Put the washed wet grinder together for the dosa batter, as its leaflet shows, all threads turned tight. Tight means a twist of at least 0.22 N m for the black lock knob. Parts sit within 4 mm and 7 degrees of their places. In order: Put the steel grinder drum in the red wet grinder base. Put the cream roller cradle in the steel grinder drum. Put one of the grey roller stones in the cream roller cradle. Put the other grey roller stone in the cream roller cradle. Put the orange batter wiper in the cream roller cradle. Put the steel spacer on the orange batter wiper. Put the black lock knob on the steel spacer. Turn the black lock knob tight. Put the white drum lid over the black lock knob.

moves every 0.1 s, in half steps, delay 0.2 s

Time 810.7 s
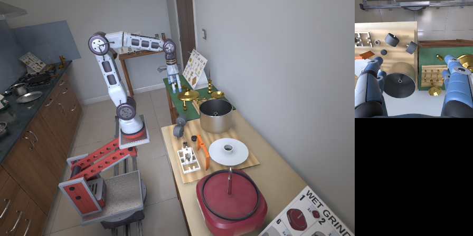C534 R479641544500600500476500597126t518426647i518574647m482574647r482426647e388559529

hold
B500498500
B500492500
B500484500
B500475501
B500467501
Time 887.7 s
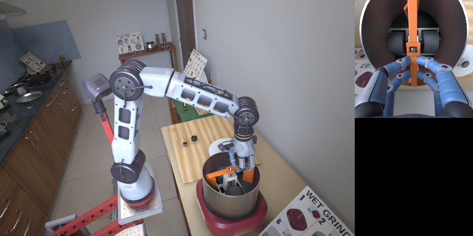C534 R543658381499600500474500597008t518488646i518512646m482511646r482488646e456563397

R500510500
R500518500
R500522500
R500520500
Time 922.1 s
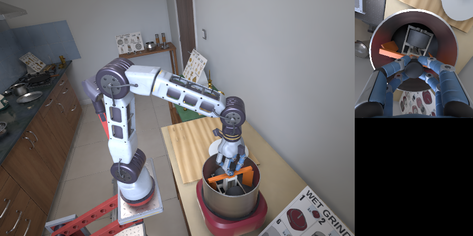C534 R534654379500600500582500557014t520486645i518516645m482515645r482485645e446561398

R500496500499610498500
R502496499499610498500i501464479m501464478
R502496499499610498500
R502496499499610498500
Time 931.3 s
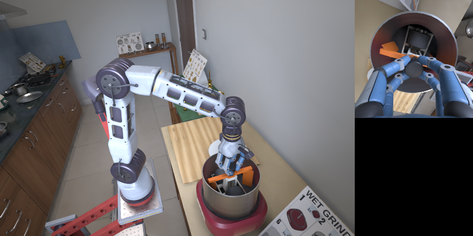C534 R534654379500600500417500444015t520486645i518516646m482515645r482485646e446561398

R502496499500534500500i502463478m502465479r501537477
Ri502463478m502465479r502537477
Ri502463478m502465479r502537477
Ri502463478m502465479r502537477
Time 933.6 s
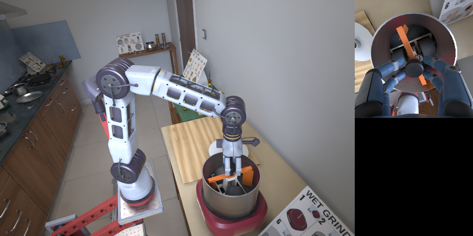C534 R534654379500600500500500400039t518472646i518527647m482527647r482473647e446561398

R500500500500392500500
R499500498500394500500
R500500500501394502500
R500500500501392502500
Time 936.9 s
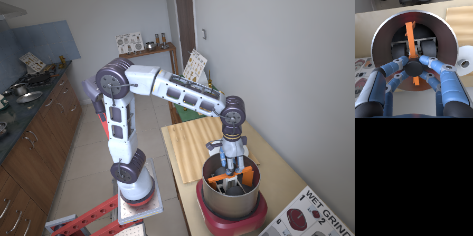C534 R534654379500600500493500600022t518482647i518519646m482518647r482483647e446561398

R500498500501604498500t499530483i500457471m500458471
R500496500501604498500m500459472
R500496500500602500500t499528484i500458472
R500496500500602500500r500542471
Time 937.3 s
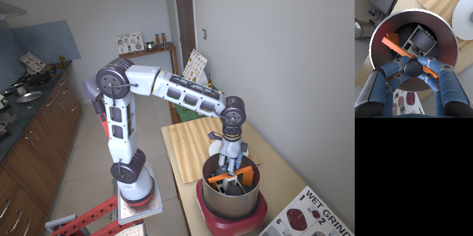C534 R534654379500600500565500576015t520485645i518515645m482514645r482485645e446561398

R500496500500604500500
R500496500499604498500
R500496500499604498500
R501496502501604498500
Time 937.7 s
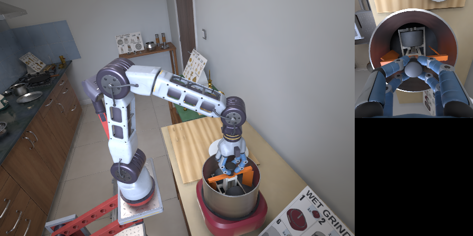C534 R534654379500600500598500518015t520485645i518515645m482514645r482485645e446561398

R501496502501604498500
R501496502500602500500
R502496501500602500500
R502496501499604498500
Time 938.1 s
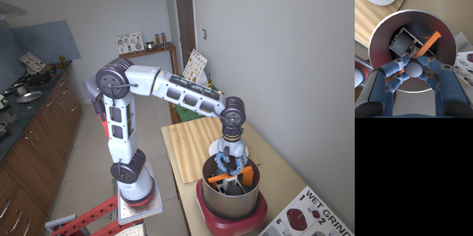C534 R534654378500600500582500443015t520485645i518515645m482514645r482485645e446561398

R502496501499604498500
R502496501501604498500
R502496501501600498500
R502496501499582498500
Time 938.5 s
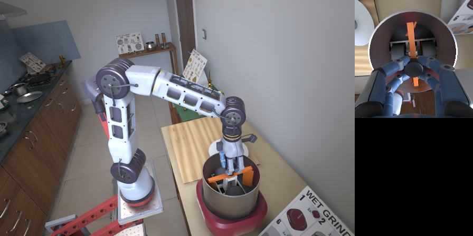C534 R533655379499600499510499400015t520485645i518515645m482514645r482485645e446561398

R502496501499560498500
R504496499499534498500
hold
hold
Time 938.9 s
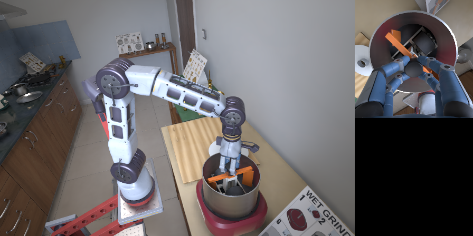C534 R533655379500600500451499413015t520485645i518515645m482514645r482485645e446561398

R502496501500542500500t498528484i501458473m501459472r501542472
R502496501499578498500i501458473m501459472r501542472
R502496499499560498500i501458473m501459472r501542472
Ri501458472m501458471r501541472
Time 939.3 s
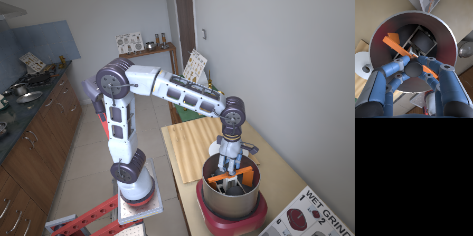C534 R533655379500600500444499417014t520485645i518515645m482514645r482485645e446561398

Ri501458472m501458471r501541472
Ri501459472m501458471r501541472
Rt499522489i501467481m501466480r501533481
Rt499508497i501488495m501487495r501513495
Rt500499500i500500501m500500501r500500501
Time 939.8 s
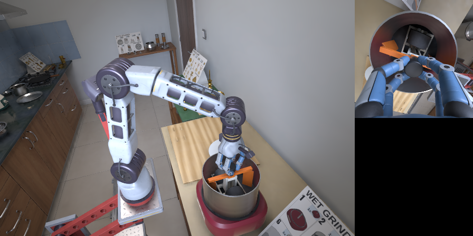C534 R533655379500600499420499440015t519484645i518515645m482515646r482485645e446561398

R502496499i500501500m500499500r500499500
Rt500500499m500499499
R502498499t500500499i500500499m500499499r500500499
Rt500498500i500501499m500501499r500498499
Rt500493500i500508499m500507499r500492499
R500496500t499487501i500513500m500513499r500486500
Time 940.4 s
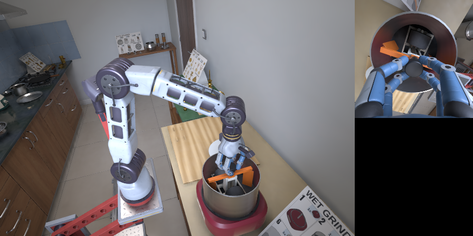C534 R534654379500600499420499441020t519482645i518518646m482518647r482483646e446561398

R500488500t499486501i500518500m500517499r500482500
R500478500t499487501m500515500r500486501
R501466504t500489501i500511501m500511501r500489501
R501456512t500494501
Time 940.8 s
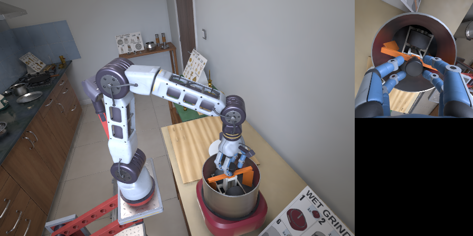C534 R534653379500600499419500441043t519470646i518529646m482529646r482471646e446561398

R504450530500496500500
R509448552500494500500i500501500r500499500
R516462577500492500500
R520482596502490499500
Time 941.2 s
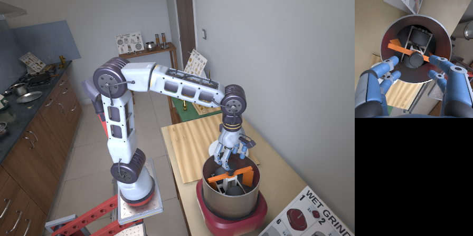C534 R534644382500600499420500440064t519460647i518540647m482540647r482461647e443560399

R519510603502490501500
R518532599502490501500
R519550594500488500500
R518556591502488499500
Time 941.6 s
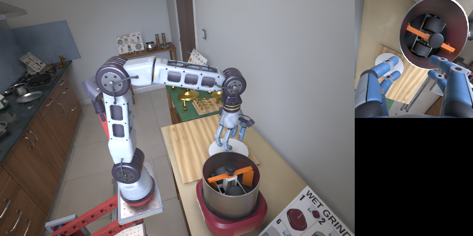C534 R537639398500600499424500435064t519460647i518540647m482540647r482460647e444561402

R517564587502488499500
R516570583502488499500
R515574579502486499500
R516576577502486499500
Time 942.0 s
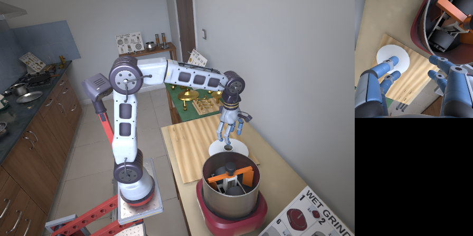C534 R542652421500600499430499428064t519460647i518540647m482540647r482460647e452562407

R515578575502488499500
R515580573502490499500
R512580571501490498500
R513582567501488498500
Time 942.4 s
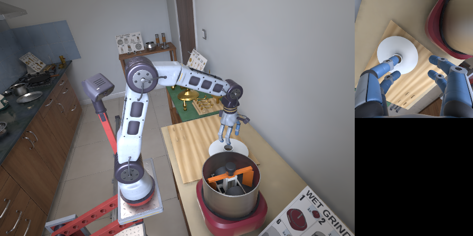C534 R545666436500600500437500422064t519460647i518540647m482540647r482460647e463566414

R511578561502490499500
R512570555500492500500
R507558546500494500500
R506546534502496499500
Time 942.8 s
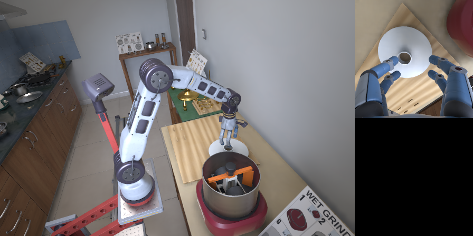C534 R547684451500600500444500417064t519460647i518540647m482540647r482460647e474572422

R504530522502496499500
R504518513
R502508508
hold
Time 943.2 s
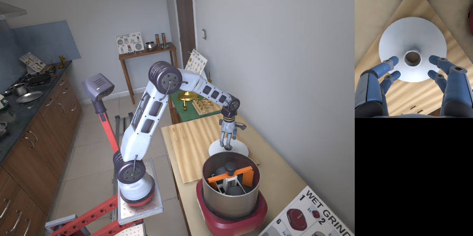C534 R549696461500600500447500415064t519460647i518540647m482540647r482460647e480577428

hold
hold
R499508498
R497518497
R497532497
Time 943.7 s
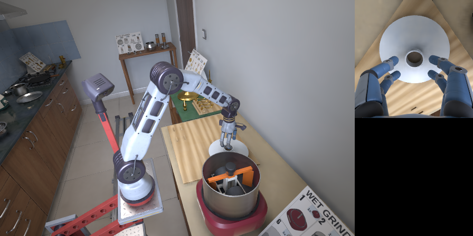C534 R549697462500600500448500415064t519460647i518540647m482540647r482460647e481578429

R498540499
R500540500
R500534500
R500526500
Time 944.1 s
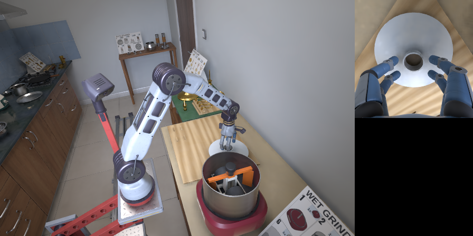C534 R549704461500600500448500415064t519460647i518540647m482540647r482460647e483580430

R500514500
R500506500
hold
hold
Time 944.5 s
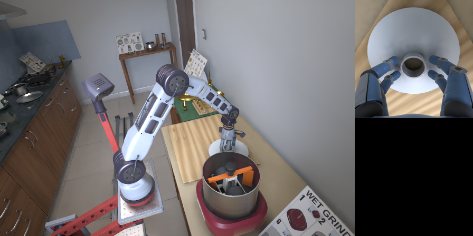C534 R549709461500600500448500415064t519460647i518540647m482540647r482460647e486582431

Rt500502500i500498500m500498500r500502500
Rt500505500i500495500m500495500r500505500
hold
Rt500506500i500495500m500495500r500505500
Rt500506500i500495500m500495500r500505500
Rt500506500i500495500m500495500r500505500
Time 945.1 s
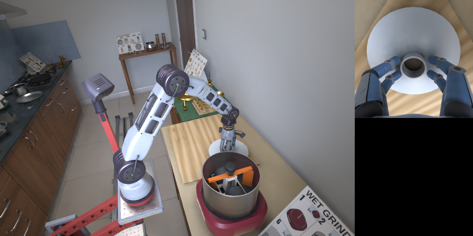C534 R549709461500600500448500415057t519464647i518536647m482537647r482464647e486582431

Rt500506500i500495500m500495500r500505500
Rt500502500i500495500m500495500r500505500
Ri500495500m500495500r500505500
Ri500499500m500495500r500505500
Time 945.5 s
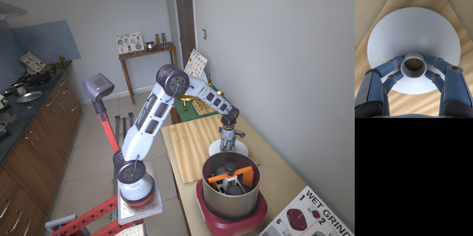C534 R549709461500600500448500415045t519471647i518531647m482531647r482469647e486582431

Rt500503499i500498499m500498499r500502499
Rt500517495i500479494m500480494r500520494
Rt500528489i500462484m500464484r500536484
hold
Rm500464485r500535485
Rt499526489i500463483m500464484r500535484
Ri500462483m500463484r500536484
Rt499527489i500461482m500462483r500537483
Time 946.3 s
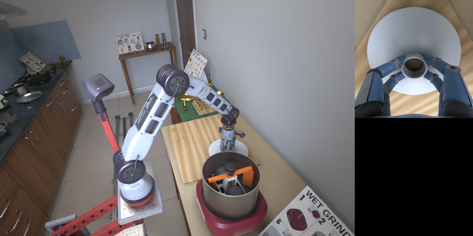C534 R549710461500600500448500415037t519475646i518527646m482527646r482475646e486582431

Rm500461482
R500498500t499528488i500459480m500460481r500539481
R500488500t499529488
R500474500t499529487i500458479m500459480r500540480
R499452498t499530487i500457478m500458479r500541479
R499432498t499531486i500456477m500457478
R498412492t499533484i500453474m500454475r500545475
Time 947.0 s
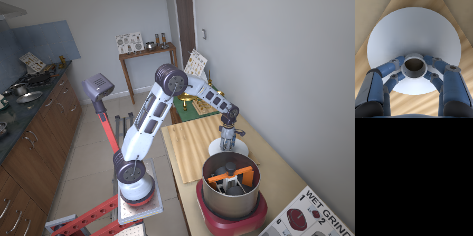C534 R549707461500600500448500415037t519475646i518527646m482527646r482475646e485581430

R499402488
R496396480
R495396474
R494396466
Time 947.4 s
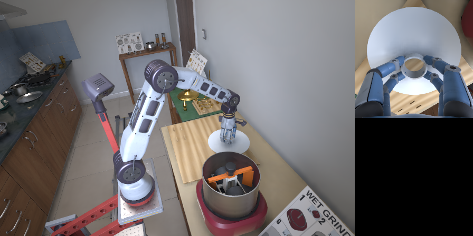C534 R549686459500600500448500415037t519475646i518527646m482526646r482475646e476575426

R493402460
R490406451
R490410443
R487416435
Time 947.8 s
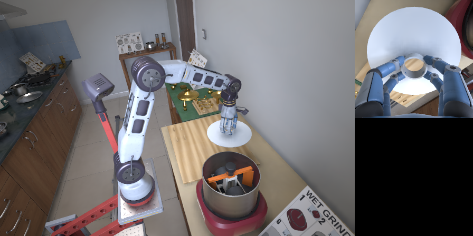C534 R547664451500600501448501415037t519475646i518527646m482526646r482475646e466568419

R488422429
R485430421498500499500
R484438415
R482446409
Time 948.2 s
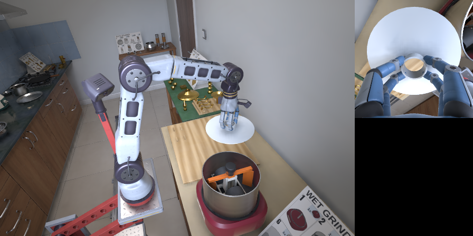C534 R545648439500600501448501415036t519475646i518527646m482526646r482475646e456564412

R483456405
R480466402
R479474398
R481486397
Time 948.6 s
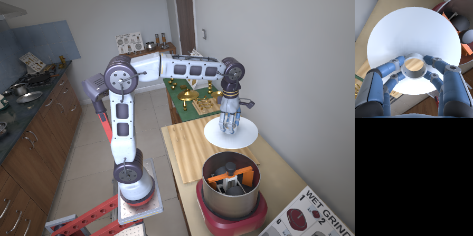C534 R541636416501600500448501415036t519475646i518527646m482526646r482475646e447561406

R481498397
R481510399
R481522406
R485538425
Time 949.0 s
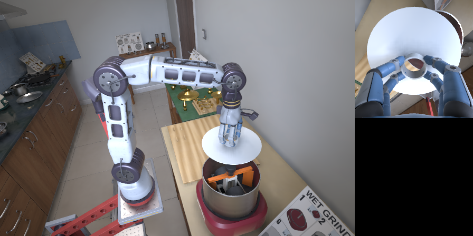C534 R536634394501600501448501415036t519475646i518527646m482526646r482475646e442560402

R489548449
R497552474
R500546492
R500534500
